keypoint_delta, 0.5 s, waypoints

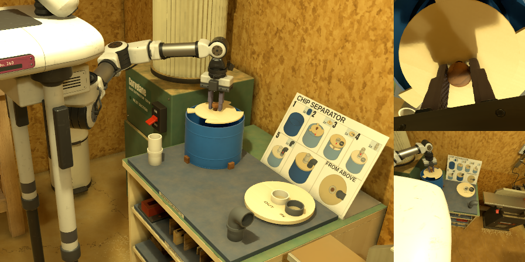R 96 741 1684, 0 100 0, 93 0 -38, 27. Base. Camera 963, 2 45 89, 100 -4 0

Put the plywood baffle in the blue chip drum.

R500542500524499490476499510 B500500500
